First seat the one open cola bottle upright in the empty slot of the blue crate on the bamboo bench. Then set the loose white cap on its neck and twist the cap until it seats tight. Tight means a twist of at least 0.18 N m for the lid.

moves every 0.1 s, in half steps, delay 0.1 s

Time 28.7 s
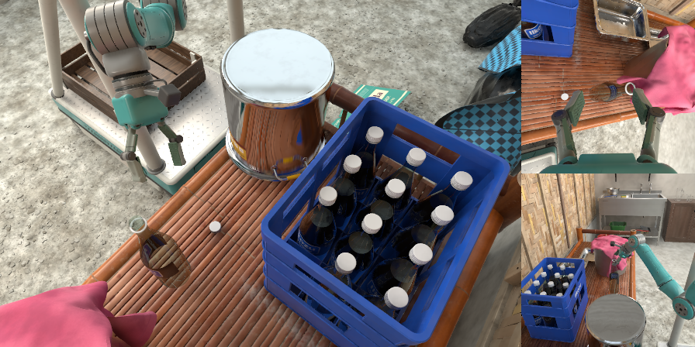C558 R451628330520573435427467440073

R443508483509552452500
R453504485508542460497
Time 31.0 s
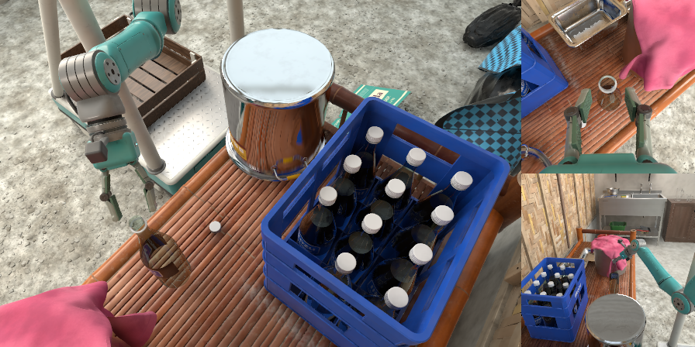C558 R443641316521571433404500471049

R504516485500500500497
R503508491
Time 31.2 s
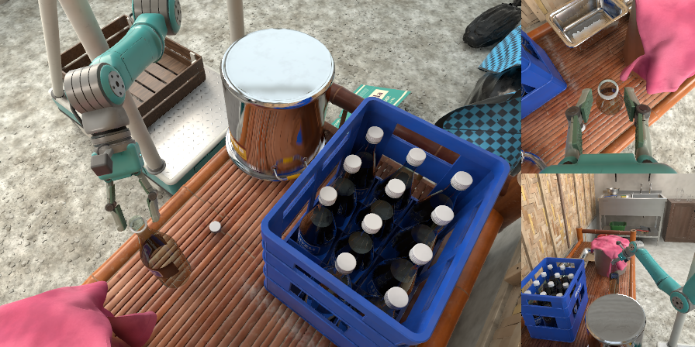C558 R444644314521571433404500471046

R502504498
hold
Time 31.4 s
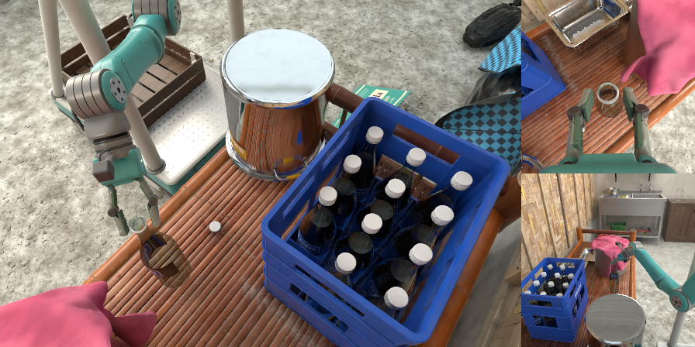C558 R444645313521571433404500471046

hold
R498496502500500500475
